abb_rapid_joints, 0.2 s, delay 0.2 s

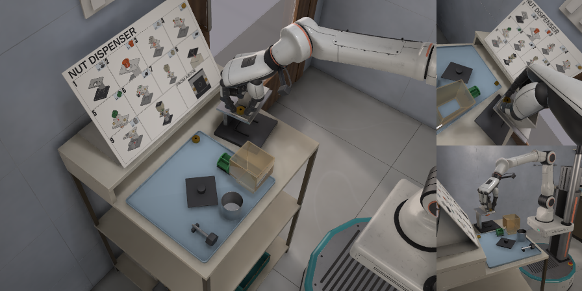R joints -11 1 101 -2 50 -35, 617 159 160, 0 -3 -100, 90 44 -1, 8, tips 24 45 177, 23 86 178, 10 63 99, -14 59 88, -31 58 79. Torso joints 325. Camera 114 838 1138, 38 -45 -81, -76 -65 0
MoveAbsJ [-11.0,0.6,101.1,-1.5,50.0,-34.6], vmax, fine, tool0;
g_MoveTo 8.2;
Set_thumb [23.6,45.1,176.8];
Set_index [22.7,85.8,178.3];
Set_middle [9.6,63.4,98.8];
Set_ring [-14.2,58.6,88.3];
Set_little [-30.9,58.1,79.2];
Set_torso [325.2];

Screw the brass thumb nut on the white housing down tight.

MoveAbsJ [-10.9,0.6,101.1,-1.8,50.0,-34.6], vmax, fine, tool0;
g_MoveTo 10.6;
Set_thumb [7.5,44.8,176.4];
Set_index [35.7,86.9,178.3];
Set_middle [9.6,63.3,97.9];
Set_ring [-14.2,58.6,88.5];
Set_little [-30.0,58.2,78.3];
